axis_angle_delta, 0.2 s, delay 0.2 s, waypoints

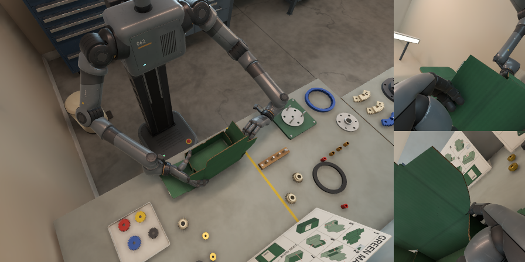R 557 -75 924, 6 99 -11, 99 -7 -13, 96, tips 21 -32 111, 31 123 113, 6 123 114, -20 123 110. L 567 191 948, 30 -76 -58, 0 61 -80, 53, tips 17 -12 123, 27 -81 124, 6 -82 124, -16 -82 121. Base. Camera 820 -285 1892, -39 28 -88, 56 83 2

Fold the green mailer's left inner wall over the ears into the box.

right position: -0.1 0.1 -0.8; rotation: -0.44 -0.89 0.07 1.4; thumb: -2.0 0.7 0.2; index: 0.0 -0.1 0.1; middle: 0.0 0.0 0.0; ring: 0.0 -0.1 0.1
left position: 0.1 -2.2 0.1; rotation: -0.92 -0.27 0.30 3.3; gripper: 5.3; thumb: 0.0 0.0 0.0; index: 0.0 0.0 0.0; middle: 0.0 0.0 0.0; ring: 0.0 0.1 0.0
base: 0.0 0.0 0.0
